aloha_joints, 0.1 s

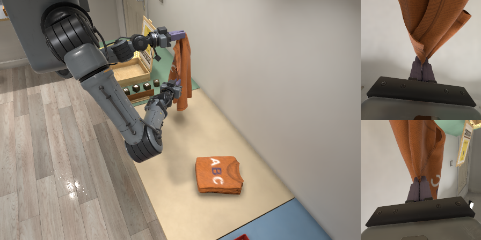R joints 20 36 -72 99 19 -5 33, 476 10 1117, 70 69 -19, -71 71 -2, 6. L joints -10 -4 -33 123 31 -17 -19, 520 73 1335, 100 -4 2, 4 100 -4, 7. Torso joints 786. Base. Camera 13 -880 1861, 34 62 -71, 90 -44 5
[-0.183, -0.063, -0.582, 2.145, 0.542, -0.292, -0.326, 0.07, 0.345, 0.621, -1.264, 1.727, 0.330, -0.082, 0.580, 0.06, 0.786, 0.000, 0.000, 0.000]

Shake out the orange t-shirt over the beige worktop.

[-0.181, -0.096, -0.566, 2.141, 0.552, -0.314, -0.276, 0.07, 0.366, 0.653, -1.263, 1.761, 0.306, -0.139, 0.548, 0.08, 0.786, 0.000, 0.000, 0.000]
